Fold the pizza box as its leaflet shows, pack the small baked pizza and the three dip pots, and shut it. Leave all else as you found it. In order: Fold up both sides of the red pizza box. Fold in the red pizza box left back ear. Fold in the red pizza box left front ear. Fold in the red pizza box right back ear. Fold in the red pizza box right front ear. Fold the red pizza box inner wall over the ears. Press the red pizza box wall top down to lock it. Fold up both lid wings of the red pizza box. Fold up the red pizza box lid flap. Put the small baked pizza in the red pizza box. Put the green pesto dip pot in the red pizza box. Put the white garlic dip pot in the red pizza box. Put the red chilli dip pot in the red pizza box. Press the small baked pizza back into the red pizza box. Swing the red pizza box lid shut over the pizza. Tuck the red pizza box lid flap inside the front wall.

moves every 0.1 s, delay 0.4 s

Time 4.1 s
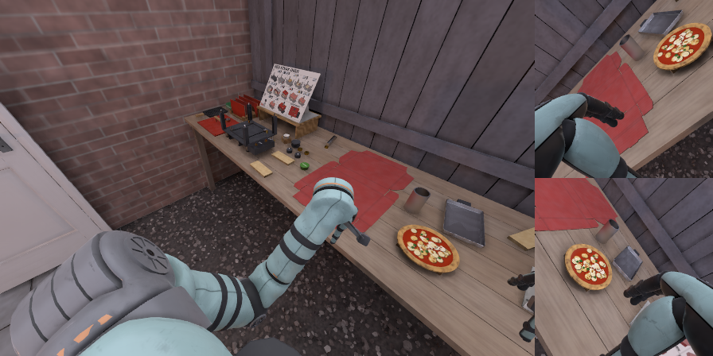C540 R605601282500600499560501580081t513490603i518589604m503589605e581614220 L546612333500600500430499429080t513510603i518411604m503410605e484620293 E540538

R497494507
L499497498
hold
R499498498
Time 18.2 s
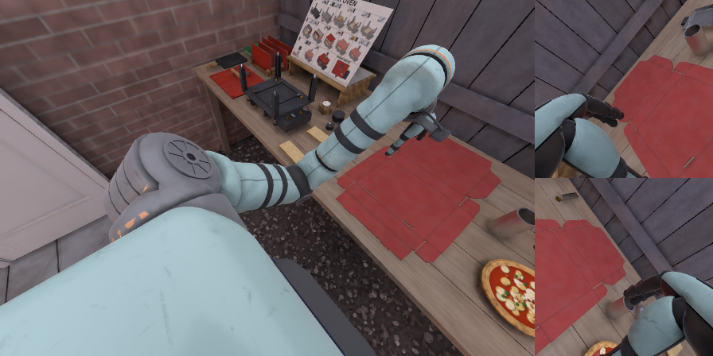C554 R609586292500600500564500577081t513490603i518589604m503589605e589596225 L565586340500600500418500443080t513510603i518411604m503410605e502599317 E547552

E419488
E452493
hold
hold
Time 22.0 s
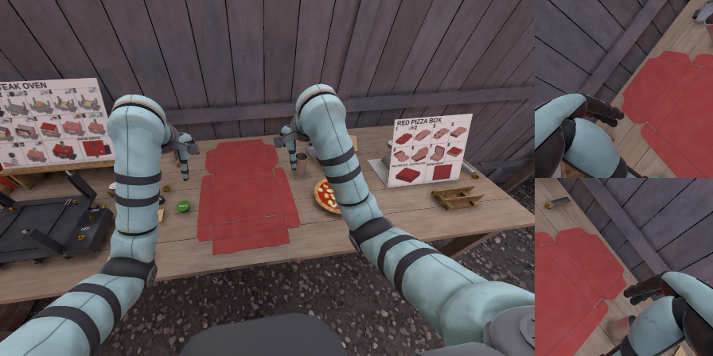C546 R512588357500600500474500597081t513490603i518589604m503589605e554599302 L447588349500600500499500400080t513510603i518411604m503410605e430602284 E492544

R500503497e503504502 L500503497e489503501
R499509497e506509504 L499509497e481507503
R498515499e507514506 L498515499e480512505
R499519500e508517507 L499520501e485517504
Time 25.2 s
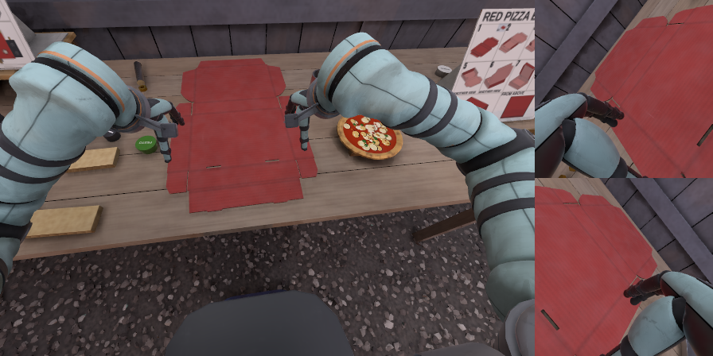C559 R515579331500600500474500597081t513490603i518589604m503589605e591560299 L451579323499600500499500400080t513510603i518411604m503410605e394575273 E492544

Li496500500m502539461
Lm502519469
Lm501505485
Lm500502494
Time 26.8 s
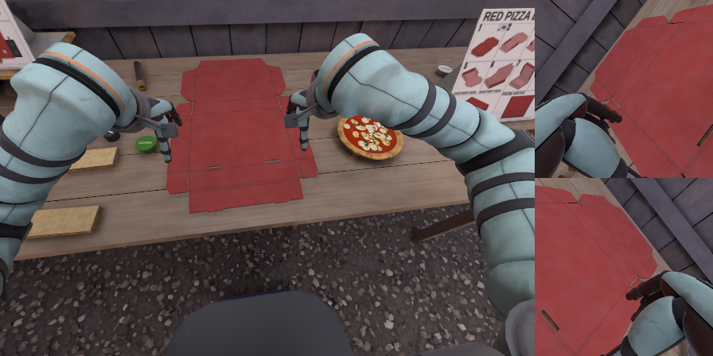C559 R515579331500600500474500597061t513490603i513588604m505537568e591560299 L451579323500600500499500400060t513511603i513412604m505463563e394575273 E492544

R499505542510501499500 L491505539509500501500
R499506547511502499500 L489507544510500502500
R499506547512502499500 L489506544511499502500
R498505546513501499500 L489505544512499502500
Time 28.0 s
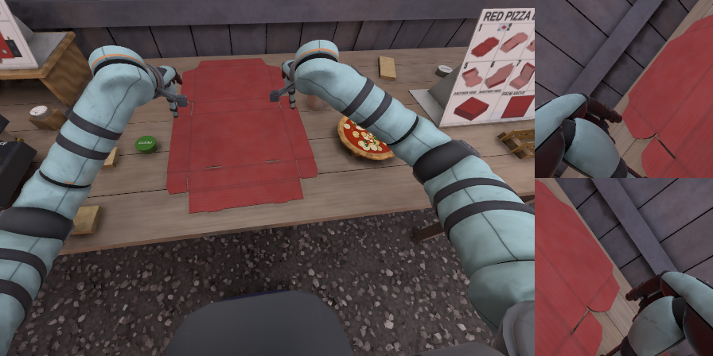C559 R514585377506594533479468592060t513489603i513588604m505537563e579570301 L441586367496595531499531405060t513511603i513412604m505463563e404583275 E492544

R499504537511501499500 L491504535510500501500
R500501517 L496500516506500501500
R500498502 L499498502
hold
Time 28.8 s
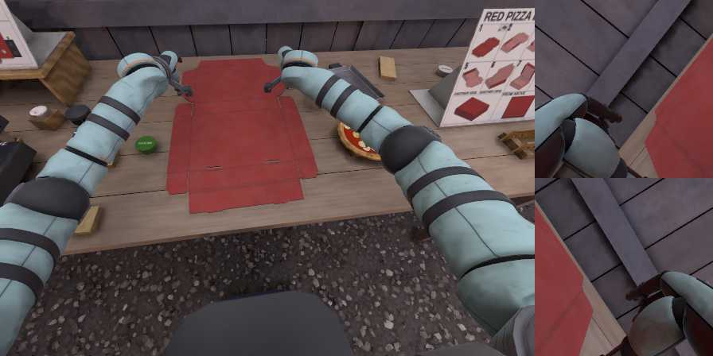C559 R514590406510583554480448583060t513489603i513588604m505537563e563567306 L434590394492585552499552414060t513511603i513412604m505463563e412577283 E492544

R499519504 L500519504
R500513500 L500513500
R501506494 L501506494
R503504490 L501504490
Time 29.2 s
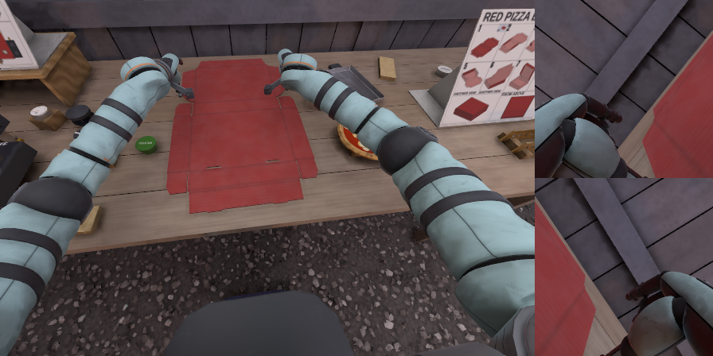C559 R514593408510583554480448583060t513489603i513588604m505537563e562568306 L434593396492585552499552414060t513511603i513412604m505463563e413577283 E492544

R504503482 L503503482
R505503473t502492498 L504503474t501508498
R506502469t503489497e525514490 L504502469500501500500t502510497e484518481
R506502468t503487496e523513490 L505502468t502512496e485516481
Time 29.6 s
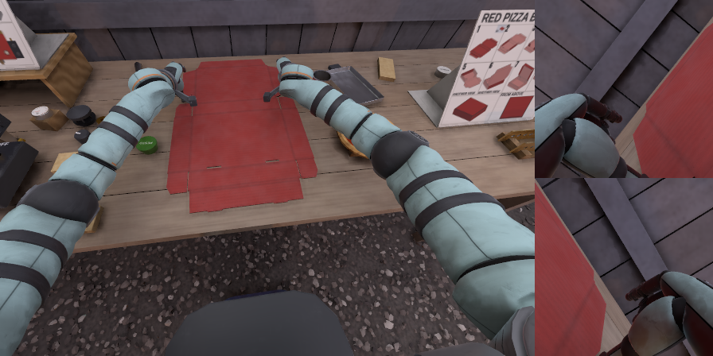C558 R514597408510583555480448583055t512495605i513588604m505537563e560570306 L435598396492585552499552415055t512505605i513412604m505463563e415579284 E492544

R505502468t504486496e520513489 L504502469t503513496e488516481
R505502468500501500500t504486495e518513488 L504503469t503513496e490516481
R506503468t504486495e517513488 L505503469t503513496
R499499501500500500500t504487495 L499499500500500500500t501508497
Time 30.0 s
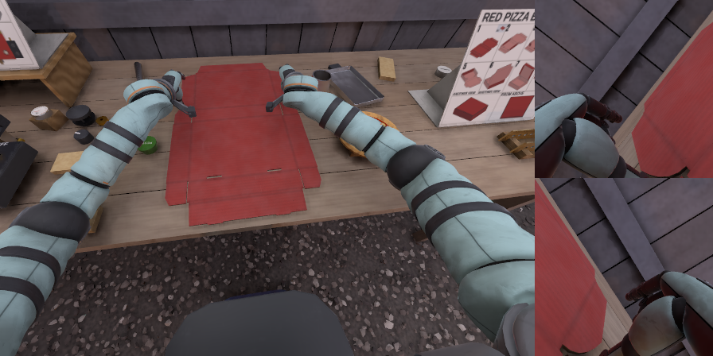C559 R515598396510583555480448583053t511497605i513588604m505537563e569575302 L436598385493585552498552414053t512504605i513412604m505463563e409585277 E492544

hold
Rt504494498 Lt500502499
Rt504500500 Lt499498501
Rt504501501 Lt499496501
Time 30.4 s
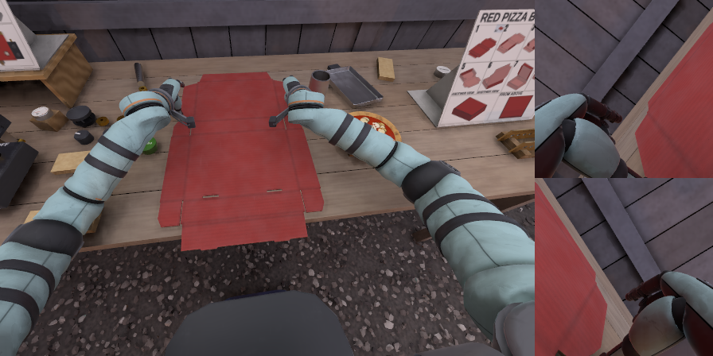C558 R517597385510583554481448583060t512490603i513588604m505537563e578580298 L437597377493585552498552414060t513511603i513412604m505463563e404590272 E492544

Rt504503502 Lt499495502
Rt504505502 Le498496502
Rt504506503
Rt504507503 L499498500e495492503
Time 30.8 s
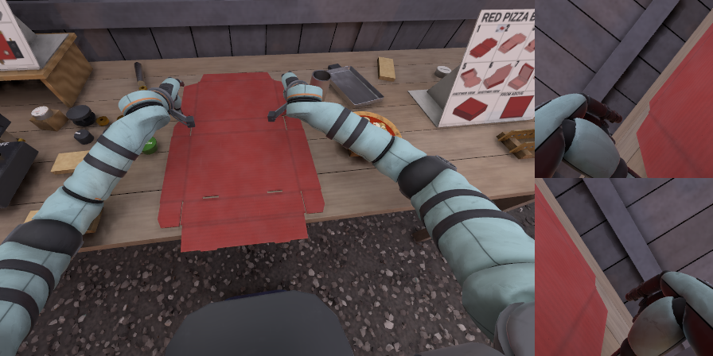C559 R516597388510584554480448583068t512481600i513588604m505537563e576579299 L437597377493585552498552415065t514515602i513412604m505463563e405590271 E492544

Rt503507503 Le495493503
Rt503508503
hold
Rt502507502
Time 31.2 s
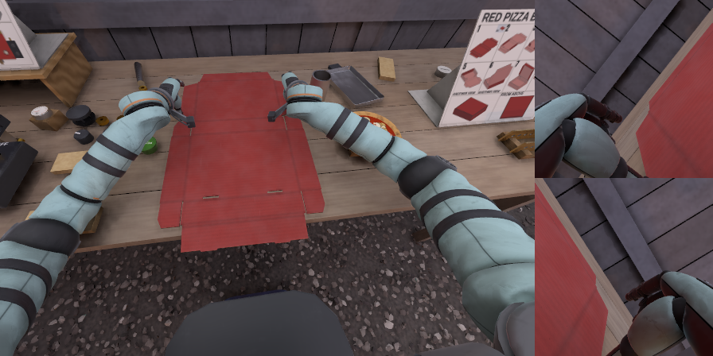C559 R516597388510584554480449583066t513483601i513588604m505537563e576579299 L437597377493585552498552415061t513511603i513412604m505463563e404589271 E492544

hold
hold
hold
Rt501501500
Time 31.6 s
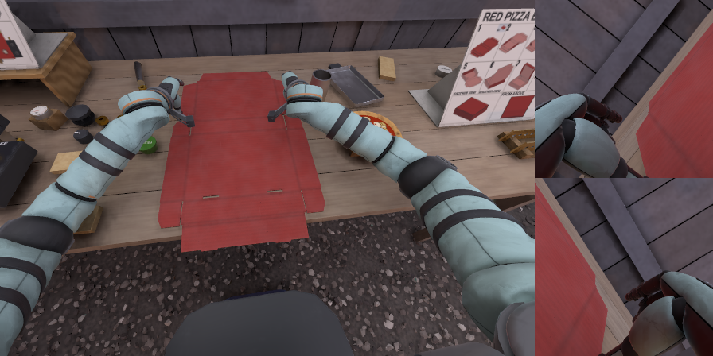C559 R516597388510584554480448583060t515489603i513588604m505537563e576579299 L437597377493585552498552415060t513511603i513412604m505463563e402587272 E492544

Rt500500501
hold
Rt500499500
Rt499499500
Rt499498499
hold
Rt499497499
Rt499497499
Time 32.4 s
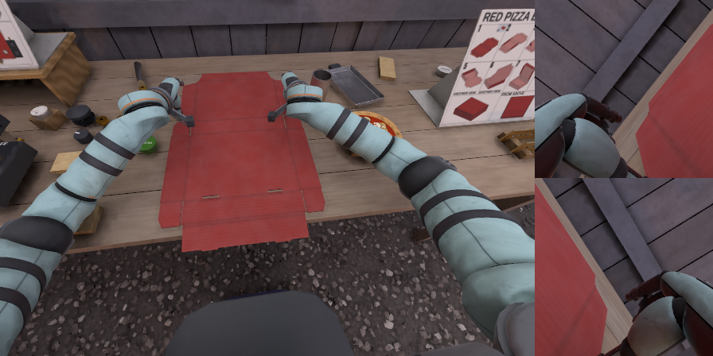C559 R516597388510583554481448583058t514492604i513588604m505537563e576579299 L437597377493585552498552415060t513511603i513412604m505463563e402587271 E492544

hold
Rt498497498
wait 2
Rt500498499
Rt500499499
Rt499500500
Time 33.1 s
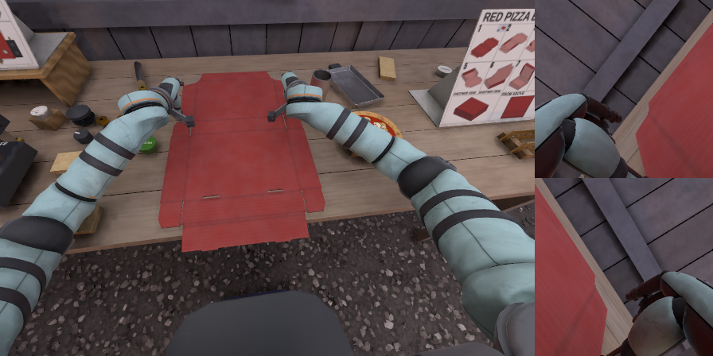C559 R516597388510583554481448583058t514491603i513588604m505537563e576579299 L437597377493585552498552415060t513511603i513412604m505463563e403587271 E492544

Rt499501500
Rt499503501
Rt500504501
Rt500504501
Rt501504501
Rt501504501
Rt501502501
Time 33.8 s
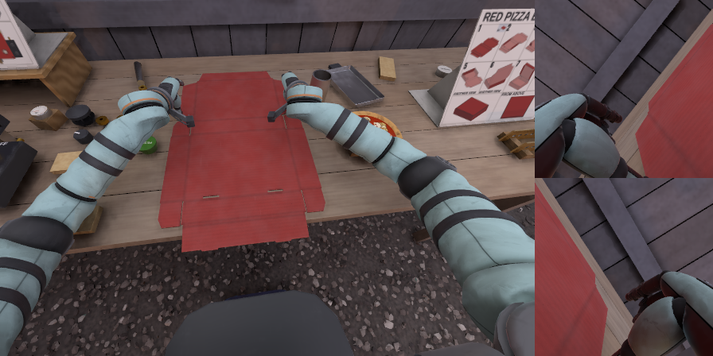C559 R516597388510583554481448583057t513492603i513588604m505537563e576579299 L437597377493585552498552415060t513511603i513412604m505463563e402587271 E492544

Rt500496500
Rt500494499
Rt500494499
Rt500495498
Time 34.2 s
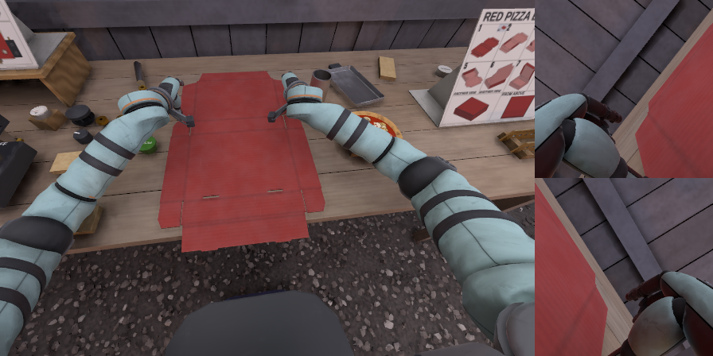C559 R517597388510583554481448583053t513497604i513588604m505537563e576579298 L437597377493585552498552415060t513511603i513412604m505463563e402587271 E492544

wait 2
Rt502497499
Rt502498500
Rt501499500
Rt501500500
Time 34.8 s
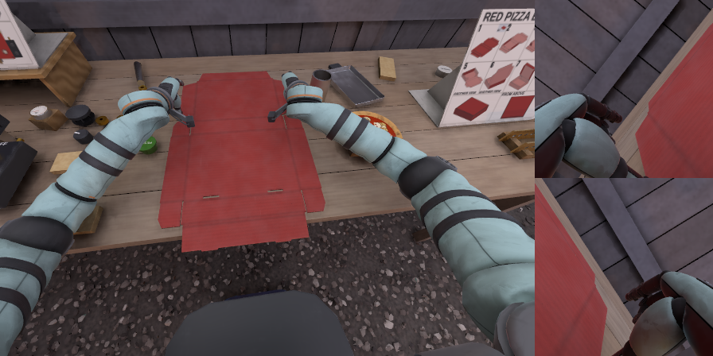C559 R517597388510583554481448583057t513492603i513588604m505537563e576579298 L437597377493585552498552415060t513511603i513412604m505463563e402587271 E492544

Rt501501500
Rt502502500
hold
hold
Rt501500500
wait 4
Rt500499500
Rt500499500
Rt499500500
hold
R500500499 L500499499
hold
Re496494498 L500500499e504494499
R501500500e495490495 Le506489497
Rt500499500e494487494 Le507486496
R500501498t500496500e493486494 Le508485496
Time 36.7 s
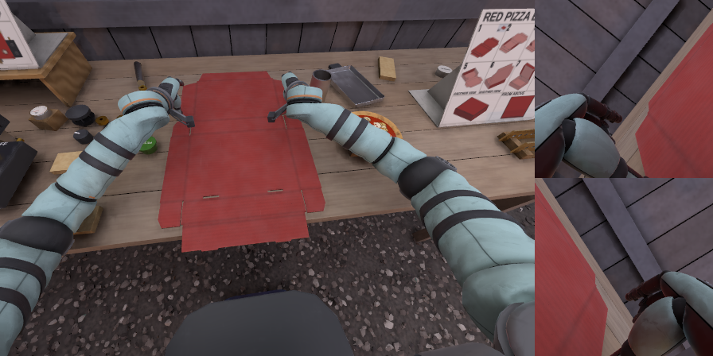C559 R516597388510583554481448583055t513494603i513588604m505537563e576579298 L437597377493585552498552415060t513511603i513412604m505463563e402587271 E492544

Re491485493 Le509483495
Rt501495499e490483492 Le510481495
Re489482492 Le511480496
Re488482492 Le512479496
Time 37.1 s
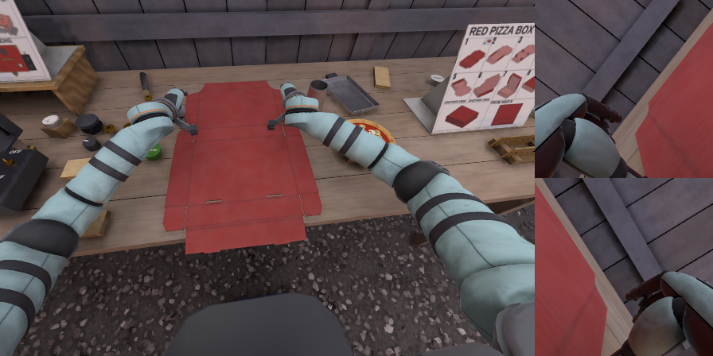C557 R516604391510583555481448583055t513495603i513588604m505537563e574581300 L437603380493585552498552415060t513510603i513412604m505463563e403590273 E492544

Re487482492 Le513479497
Re486482493 Le513479497
R500500499t502496499e485482493 Le514479498
Rt502497499e485483494 L501499499e514481499
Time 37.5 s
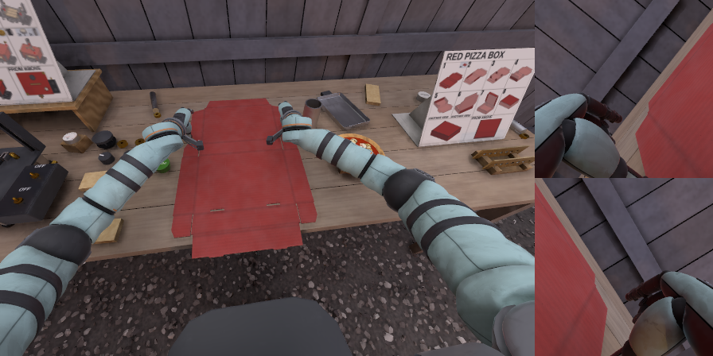C554 R515614397510583555481448583056t512494603i513588604m505537563e570585303 L436614386493585552498552415060t513511603i513412604m505463563e406593276 E492544

R500500498t502498499e486485494 Le513483500
Rt502499500e487488495 L500498499e511485500
R500499499t503499500e489490496 Le510487501
R500498499t503500500e491492498
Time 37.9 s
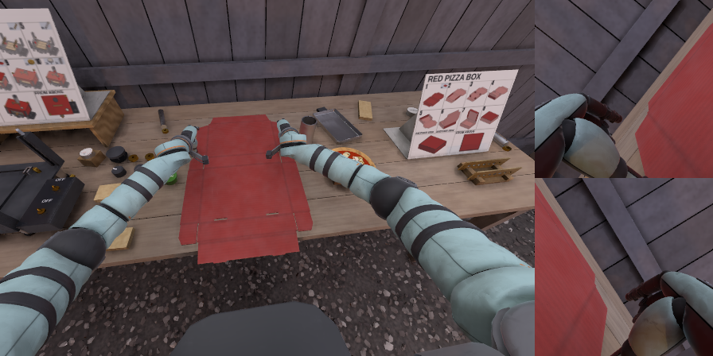C552 R514625403510583555481448583056t513493603i513588604m505537563e564587305 L435625392493585552498552415060t512510603i513412604m505463563e410594280 E492544

Re494495499
hold
hold
Lt501501500
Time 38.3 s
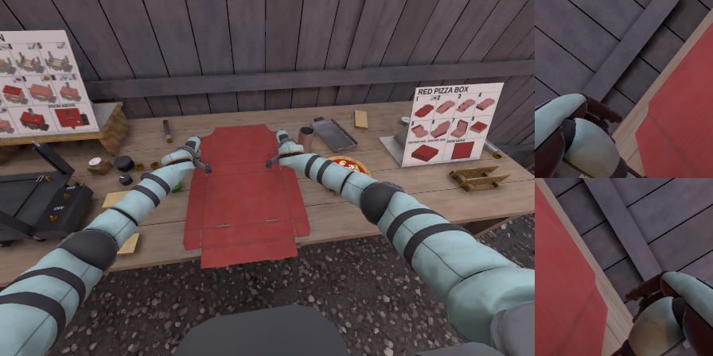C550 R514632406510583554480448583055t513494603i513588604m505537563e559588306 L435631395493585552498552415060t513510603i513412604m505463563e414595283 E492544

hold
hold
hold
hold
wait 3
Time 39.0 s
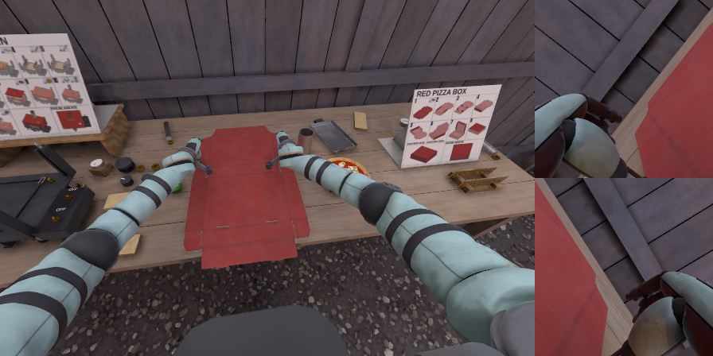C550 R514633406510583554480448583055t513495603i513588604m505537563e558588306 L435632395493585552498552414060t512510603i513412604m505463563e415594283 E492544

Lt502501500
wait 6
Lt501502499
hold
hold
hold
Lt499499501
hold
hold
L500498499t500499500
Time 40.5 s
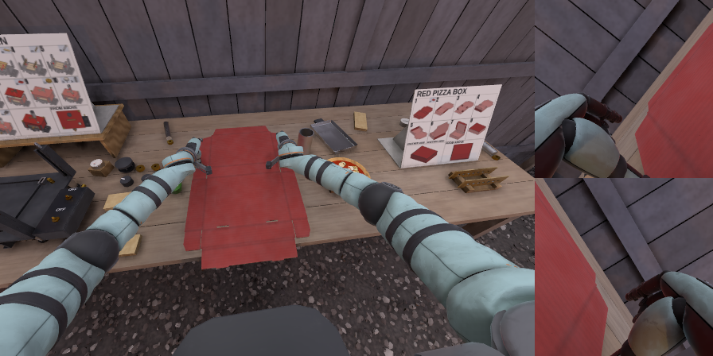C550 R514633406510583554480448583055t513494603i513588604m505537563e559587306 L435632395493585552498552415062t514512602i513412604m505463563e415594283 E492544

R501496499501501500500 L500496499
R503491497501502500500 L501492501501502500500
R503490496501503501500t499497501 L501492500
R503496495t498496501 L501497496
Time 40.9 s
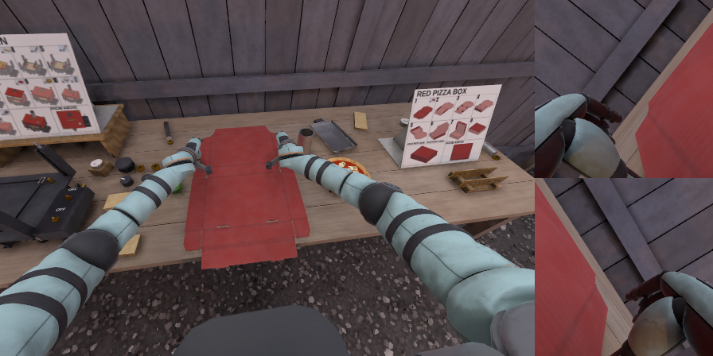C550 R514633406510583554481448583055t514494603i513588604m505537563e559587306 L435632395493585552498552415061t513511603i513412604m505463563e415594283 E492544

R502502494t498496500 L501502495
R501504496 L501504497
R500504498 L500504498
L500501498
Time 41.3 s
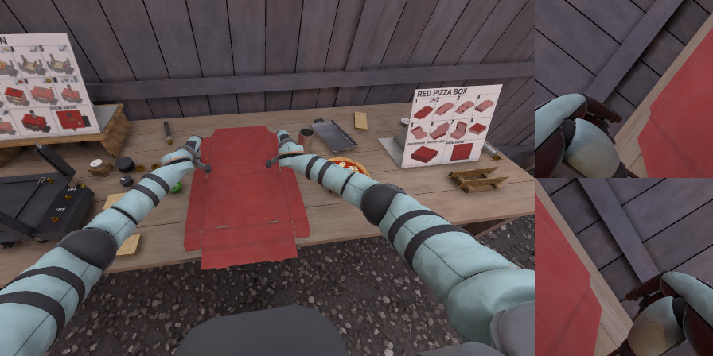C550 R515630405511583555483447583057t515492603i513588604m505537563e560588305 L435630395494585553497552415060t513510603i513412604m505463563e414593283 E492544

Rt501500500
Rt502499500
hold
Rt501499500 Lt500502499
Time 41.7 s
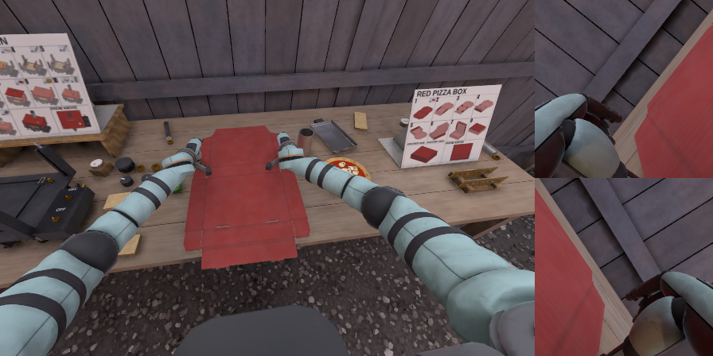C550 R515632404511583555484447583060t512490603i513588604m505537563e560589305 L435632395494585553497553415059t513510603i513412604m505463563e415595282 E492544

hold
Lt500503499
Rt501498499
R501500499 L500500498
R502500496t502498499 L500500496t500502499
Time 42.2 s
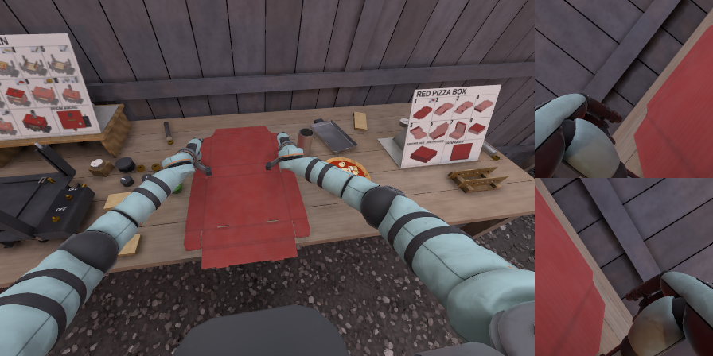C550 R515632404511583554483448584059t512490603i513588604m505537563e560589305 L435632395494585552497552415059t513509603i513412604m505463563e415595283 E492544

R502500490 L501500490t500502499
R503500481 L502499480t501502499
R504500473501499500500t503496499 L503499471
R504500469t503495499 L503499468t501502499
R504501469t503494498e519511487 L504499468t501501499
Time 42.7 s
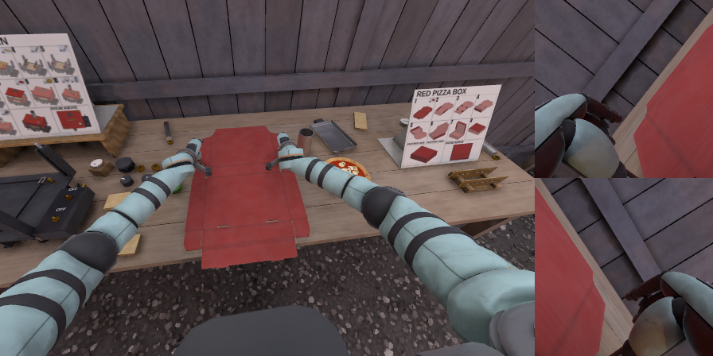C550 R515632404511583554483448584058t513491603i513588604m505537563e561589305 L435632394494585552497552415058t513508603i513412604m505463563e414595282 E492544

R504501470t501494498e517509487 L504499469t501500500
R504501471t500494497e516510486 L503500470500499501500
R504501470e515510485 L504500469t500501501
R504499474500499500500t499495497 L503497473t500501500
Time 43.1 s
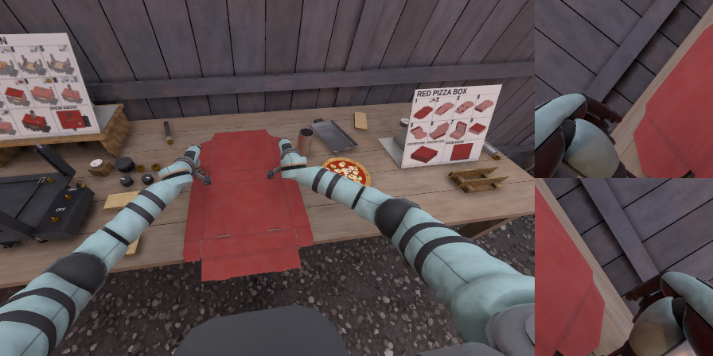C550 R516632393510583555483447583058t514492604i513588604m505537563e570595299 L436632383494585552497552415057t513508603i513412604m505463563e408602273 E492544

R502494486t497496498 L502492486t500501500
R501487492t500498499 L501487493t500501500e494498499
R502480484t500501502 L502480484t499502500e491499493
R504476473t498503502 L504476472t499503500e490502485
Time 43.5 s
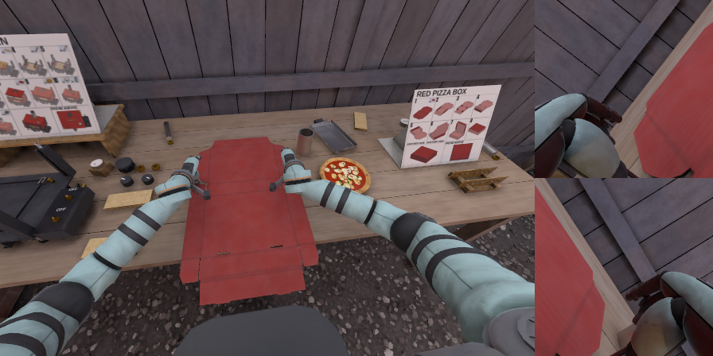C550 R518632381510583555483447583059t514490603i513588604m505537563e578599293 L438633370493585552497552415056t514506603i513412604m505463563e404608262 E492544

R505474467t498503502 L505474467e491503483
R504477469t500502501 L504477470e494503485
R503487483 L502487483e497502492
Le499500499
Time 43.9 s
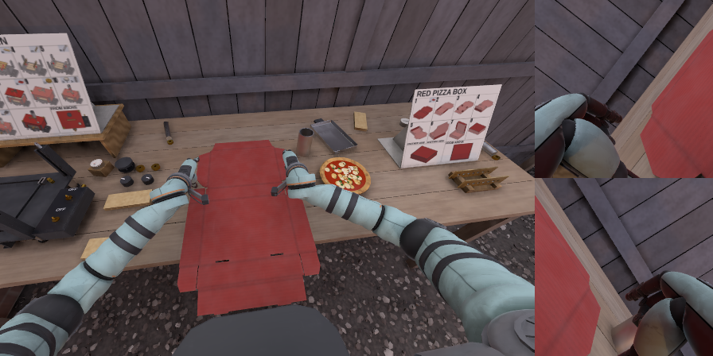C550 R518627374510583555482447583063t513486601i513588604m505537563e582600290 L439627363493585552497552415058t513508603i513412604m505463563e401609257 E492544

hold
hold
hold
hold
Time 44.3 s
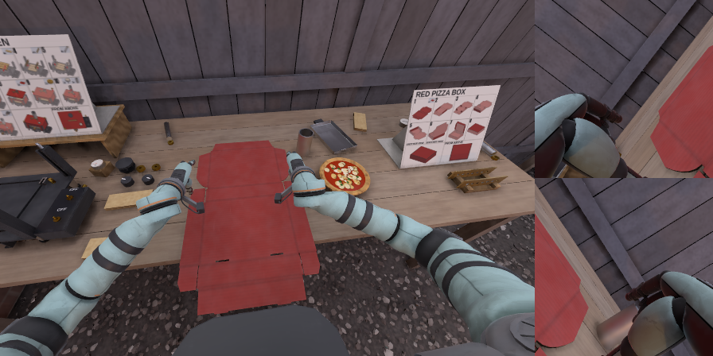C550 R520619364510583555482447583061t512489603i513588604m505537563e587601287 L440619353493585553497553415060t513511603i513412604m505463563e398610252 E492544

R500497497 L501497498
L501497498
hold
hold
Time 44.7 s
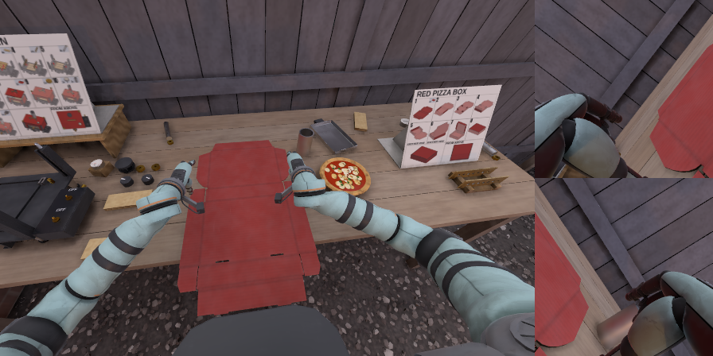C550 R520619363510583555482447583060t513489603i513588604m505537563e587601286 L440619353493585552497552415060t513511603i513412604m505463563e398610252 E492544

hold
hold
R500499499 L500499499
R500500499e499496498 Le501495498
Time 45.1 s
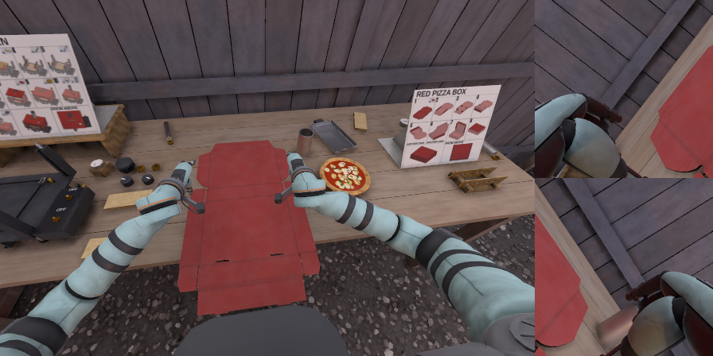C550 R520619363510583555482447583060t513489603i513588604m505537563e587601286 L440619352493585552497552415060t513511603i513412604m505463563e398610252 E492544

Re498491497 Le502491497
Re498488496 L500499499e503488496
Re497487496 Le504487495
Re497485496 Le504485495
Re496483495 Le504483495
Re496482495 L500500499e505482495
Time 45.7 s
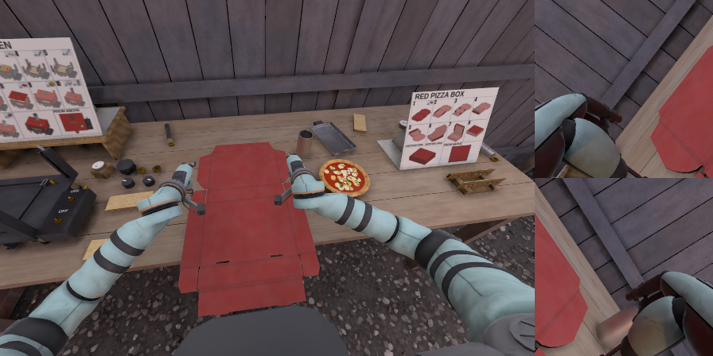C550 R520621364510583555482447583060t513489603i513588604m505537563e586602286 L440621353493585553497552415060t513511603i513412604m505463563e398610252 E492544

Re495482495 Le506482495
R500500498500500500500e495482495 Le507482496
Re494482496 Le507482496
R501499499e494482496 Le507482497
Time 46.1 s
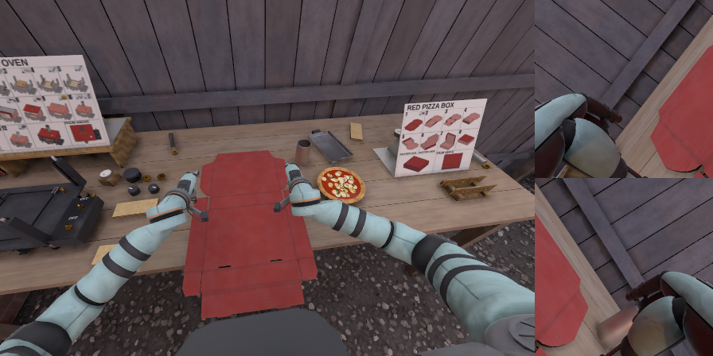C548 R519629368510583555482447583060t513489603i513588604m505537563e585603287 L439629357493585553497552415060t513511603i513412604m505463563e400612253 E492544

Re494483497 Le507483497
Re494485497 L500499499e507485498
R500498499e494487498 L500498499e506487498
Re495489498 Le505489499
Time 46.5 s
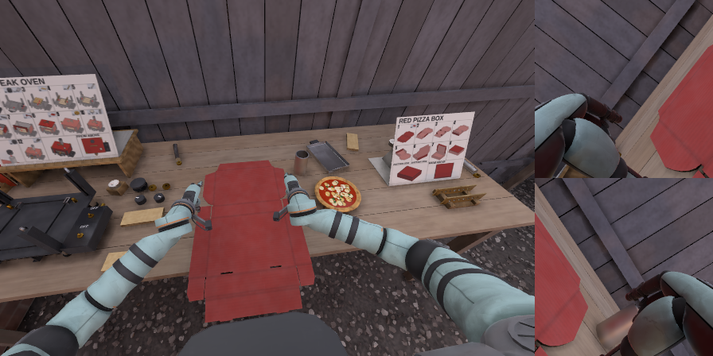C547 R519639371510583555482447583060t513489603i513588604m505537563e582605289 L439639360493585553497553415060t513511603i513412604m505463563e402614254 E492544

Re496491499 Le504491499
L500498499
Re498496500 Le502496500
hold
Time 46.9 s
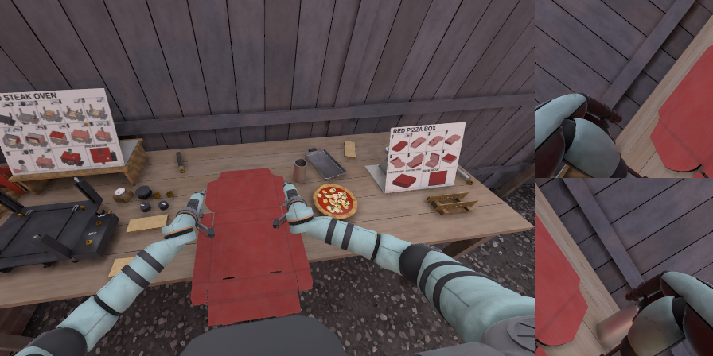C546 R519648373510583555482447583060t513489603i513588604m505537563e580607289 L439647363493585553497552415060t513511603i513412604m505463563e404615255 E492544

hold
R500498499
hold
hold
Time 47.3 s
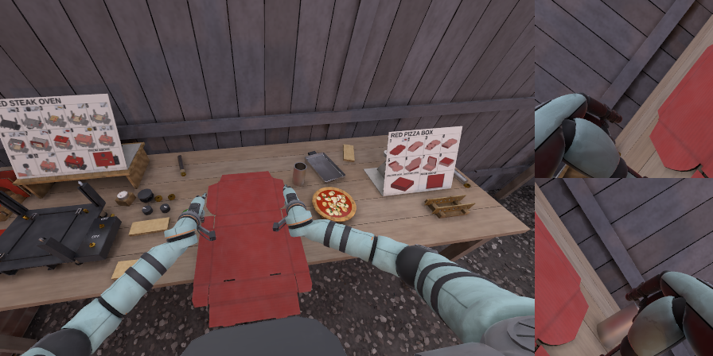C545 R519651374510583555482447583060t513489603i513588604m505537563e578607290 L439651363493585552497552415060t513511603i513412604m505463563e406616256 E492544

R504500485497491499500t500505501i500495501 L500500485498508500500t500495501i500505501
R508503470494483499500t500509500i500490496 L500503470496516501500t500491500i500510496
R509504464493480499500t500510497i500489494 L501504464494518501500t500489496i500511493
R509504464493479499500t500506497i500498497e536477497 L501505464494519501500t500494497i500502497
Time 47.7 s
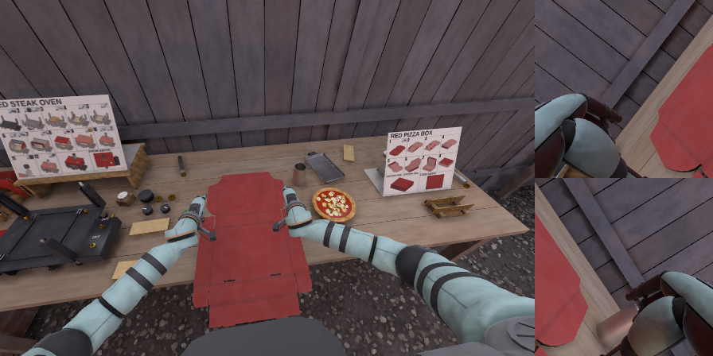C545 R519651374510583555482447583060t513489603i513588604m505537563e578607290 L439651363493585552497552415060t513511603i513412604m505463563e406616256 E492544

R509505464492479499500t500505494i500499495e533474499 L500505465494519501500t500495494i500501495
R509506465492479499500t500504500i500497500e529474499 L500506465493519501500t500497500i500503499
R509506465492480499500t500511501i501488498m500500498e525475499 L500506465493519501500t500490501i500511498m500500498
R509505465492480499500t500501498i500500498m500499500 L501505465493519501500t500499498i500500499m500501500
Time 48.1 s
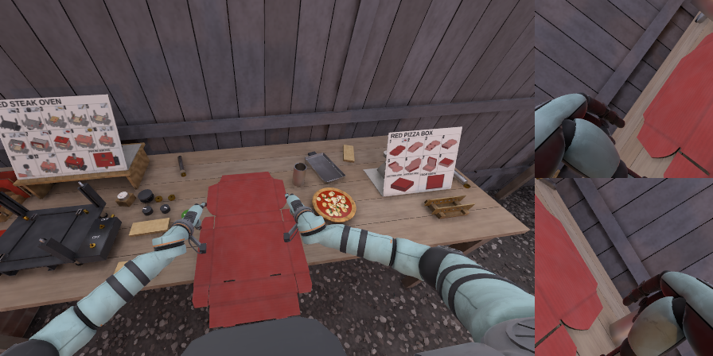C545 R521653364501586550465453581046t513498604i513576603m505537563e590603287 L439653353501587548480548414046t513502604i513424603m505463563e394611251 E492544

R509504465492479499500t500505498i500497500m500500499 L501505465493520501500i500497499m500501500
R508505465492479499500t500509497i500494500m500500497 L500505465493520501500t500504497m500500501
R508505466492479499500t500497500i500502500m500500501 L500505465493519501500
R508505466492479499500t500494498i500506498m500500501 L500506465493519501500
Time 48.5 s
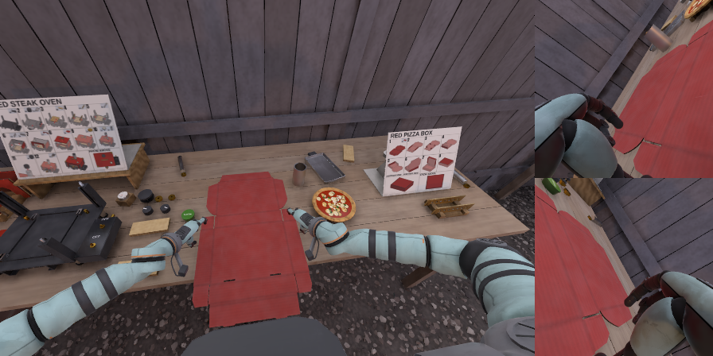C545 R524656348489591539440462571038t513504601i513573600m505537562e603592286 L440656338511591539456540419038t513496601i513427599m505463562e380599249 E492544

R508505466492479499500t499492499m500500502 L501506466493519501500
R508505468492481499500t500496498 L501505468493518501500
R506503480495488499500 L500502479496511501500
Rt500499499 L499499492498504501500
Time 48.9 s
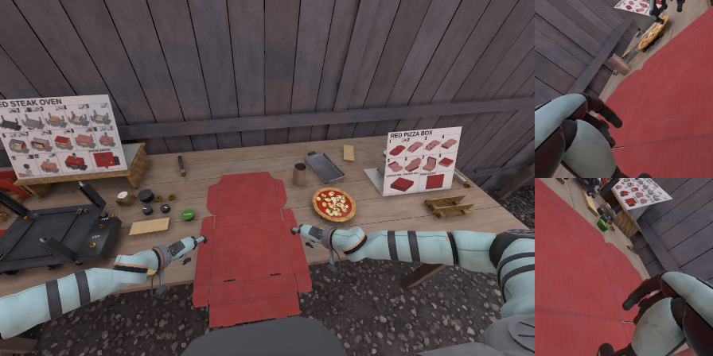C545 R527659333480595524420470553028t513511599i513568600m505537560e610583286 L440659323518595526433531432040t513497598i513425599m505464562e372586253 E492544

R500498498499499500500
hold
hold
hold
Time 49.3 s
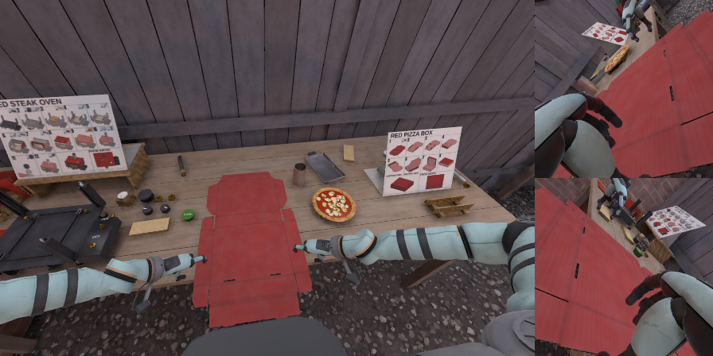C545 R529661321477597510409475534040t513504598i513576598m505537562e611577287 L440661311521597515419526447040t513497598i513424598m505463563e370576258 E492544

R500499500 L500499499
R500500500 L500500500
hold
hold
hold
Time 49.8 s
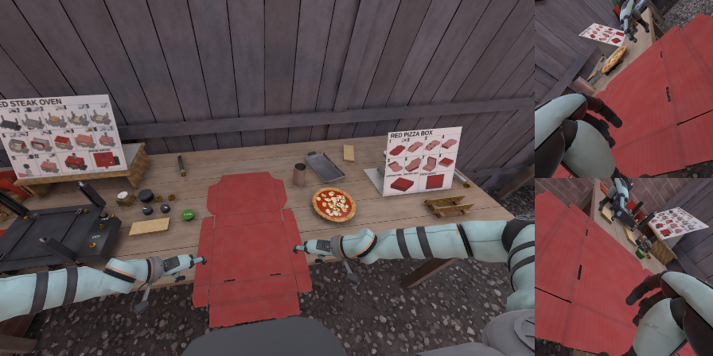C545 R529661320477597509409476533041t513503597i513576598m505537562e611576288 L440661310520597513418524448040t513497598i513424598m505463563e370575259 E492544

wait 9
R499511496500496502500e490500512 L502511495501504498500
R499523493501492504500 L503523492502508496500
R496529496503492506500 L505524494502508496500
R495528502505495505500 L507521497502506497500
